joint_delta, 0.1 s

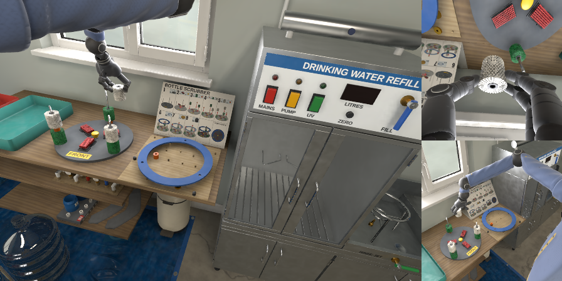R joints 94 32 -110 92 -62 -24 68, 946 -198 271, 46 -9 -88, 19 98 -1, 47, tips 0 -35 176, 15 35 178, -15 35 178. Torso joints 897. Base. Camera -155 -596 760, 82 -8 -57, -1 -99 11

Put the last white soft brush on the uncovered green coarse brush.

R499454516454483512506485t500515496i500489497m500488497 B500500500
